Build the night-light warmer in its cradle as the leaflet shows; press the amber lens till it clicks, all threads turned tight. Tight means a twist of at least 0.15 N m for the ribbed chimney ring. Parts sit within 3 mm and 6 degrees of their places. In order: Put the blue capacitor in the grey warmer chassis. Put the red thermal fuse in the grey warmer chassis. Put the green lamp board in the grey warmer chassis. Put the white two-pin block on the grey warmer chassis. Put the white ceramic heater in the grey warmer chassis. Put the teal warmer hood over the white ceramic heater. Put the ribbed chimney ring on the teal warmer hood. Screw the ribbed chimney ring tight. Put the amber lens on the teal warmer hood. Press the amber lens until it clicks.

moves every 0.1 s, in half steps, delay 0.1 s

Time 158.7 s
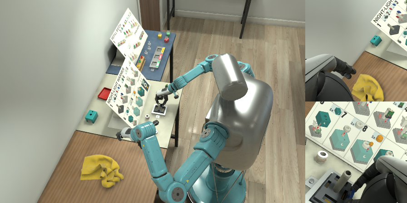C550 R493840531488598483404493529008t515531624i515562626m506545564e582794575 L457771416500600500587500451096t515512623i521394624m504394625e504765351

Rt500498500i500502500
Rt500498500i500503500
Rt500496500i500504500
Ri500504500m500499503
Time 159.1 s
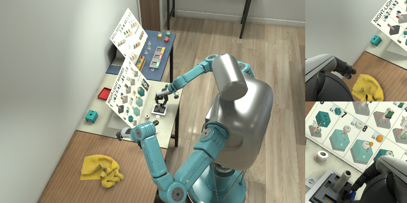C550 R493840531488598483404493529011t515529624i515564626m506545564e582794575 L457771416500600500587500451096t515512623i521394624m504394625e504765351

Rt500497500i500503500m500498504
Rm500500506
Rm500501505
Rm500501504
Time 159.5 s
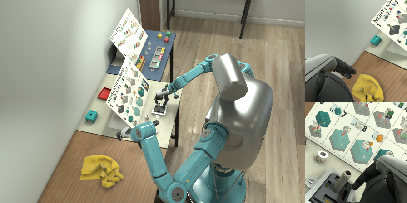C550 R493840531488598483404493529016t515525624i515569626m507544568e582794575 L457771416500600500587500451096t515512623i521394624m504394625e504765351

hold
Rm500500502
Rm500500502
hold
Rt500498501i499502500
Rt500491502i499511502
Rt500478502i499524501m500500501
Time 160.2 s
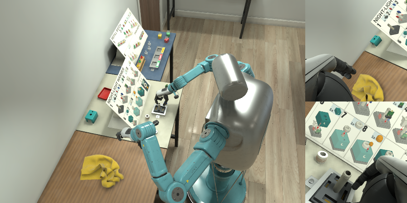C550 R493840531488598483404493529018t515524624i515570626m507544573e582794575 L457771416500600500587500451096t515512623i521394624m504394625e504765351

Rt500470499i500528499m500499501
Rt501473498i501525496
Rt501481497i501515497
hold
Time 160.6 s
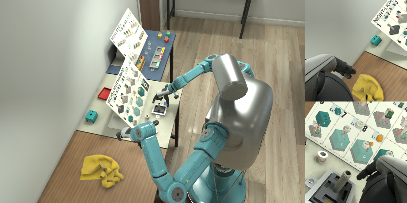C550 R493840531488598483404493529058t515497625i515598626m507544574e582794575 L457771416500600500587500451096t515512623i521394624m504394625e504765351

Rt500496499
hold
R500490500t500505501i500495501
R500474500t500511501i500490501
R500456500t500511501i500489501
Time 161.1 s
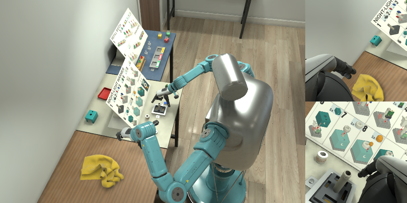C550 R493840531488598483404493529070t515489623i515604624m507543574e582794576 L457771416500600500587500451096t515512623i521394624m504394625e504765351

R500440500500496500500t500511500i500487496
R501438501499488499500t500510495i500487489
R503450503497476497500t500512488i501486483
R506462503496466496500t500512483i501489486
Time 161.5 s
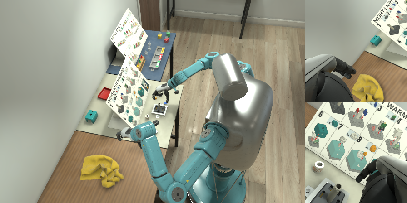C550 R493830531488598483404492527050t516501624i515589623m507543574e581789578 L457771416500600500587500451096t515512623i521394624m504394625e504765351

R510464504496464496500t500509486i501492492
R513464504496464496500t500507492i500497498e510462518
R516468504496464496500t500504497i500498500
R518472507496464496500t501504499
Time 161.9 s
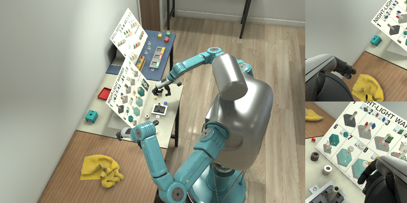C550 R495822531495598479400496504028t516516608i516575607m507543574e583782581 L457771416500600500587500451096t515512623i521394624m504394625e504765351

R524478510496464496500t500502500i500497500
R527486512497464494500i500499500
R531498514497464494500i500498500
R528510514497464494500i500501500
